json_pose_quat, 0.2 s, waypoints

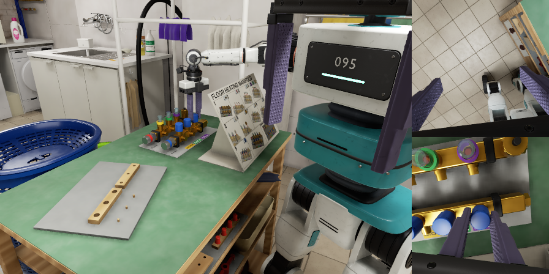R 107 -683 891, -1 0 -100, -99 -13 1, 31. L 474 183 1207, 0 0 -100, 0 -100 0, 128. Base. Camera 737 354 1328, -51 -76 -41, -83 55 1
{"right": {"position": [0.107, -0.683, 0.891], "rotation": [0.003, 0.752, -0.659, -0.002], "gripper": 0.031}, "left": {"position": [0.474, 0.183, 1.207], "rotation": [0.000, 1.000, 0.000, 0.001], "gripper": 0.128}, "base": [0.000, 0.000, 0.000]}

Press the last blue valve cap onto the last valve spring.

{"right": {"position": [0.107, -0.683, 0.884], "rotation": [0.001, 0.755, -0.656, 0.000], "gripper": 0.021}}
